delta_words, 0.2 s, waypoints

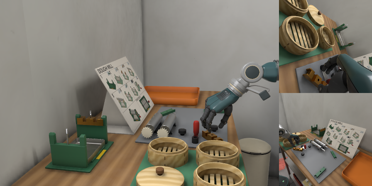R 257 359 937, -9 95 29, -95 0 -32, 34, tips 15 22 124, 24 71 125, 7 71 125, -10 40 66, -21 39 59. Base. Camera 429, -1 24 97, 100 3 0

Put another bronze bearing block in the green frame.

R left 2 down 24 away 5 tipleft 1 close 3t500502500i500498500m500498500r500500500l500500500 B500500500
